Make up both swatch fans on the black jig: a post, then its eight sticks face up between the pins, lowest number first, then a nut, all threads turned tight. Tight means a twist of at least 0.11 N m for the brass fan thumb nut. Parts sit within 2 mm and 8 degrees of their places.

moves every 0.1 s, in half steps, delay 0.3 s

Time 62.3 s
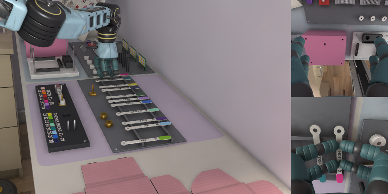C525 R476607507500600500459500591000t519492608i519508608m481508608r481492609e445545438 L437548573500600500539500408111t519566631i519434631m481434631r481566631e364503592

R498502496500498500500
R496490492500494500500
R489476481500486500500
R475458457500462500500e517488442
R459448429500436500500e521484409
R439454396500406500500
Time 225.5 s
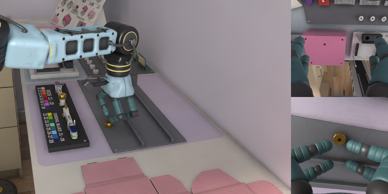C525 R492605432500600500447500585019t519482609i519518609m481518609r481482609e435542381 L438547572500600500539500408111t519566631i519434631m481434631r481566631e364503592

R496510499
R496512499
R498512499t500505500i500495500m500495500r500505500
hold
Rm500495500r500505500
R497500500t500505500i500495500m500495500r500505500
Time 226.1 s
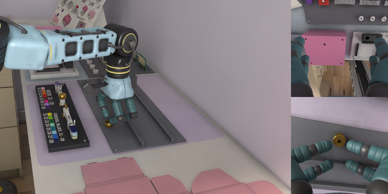C525 R491606432500600500447500585019t519483609i519518609m481518609r481482609e435543381 L438547572500600500539500408111t519566631i519434631m481434631r481566631e364503592

R497500500t500505500i500495500m500495500r500505500
Rm500495500r500505500
Rt500500499i500500499m500495500r500505500
Rt500500499i500500499m500495500r500505500
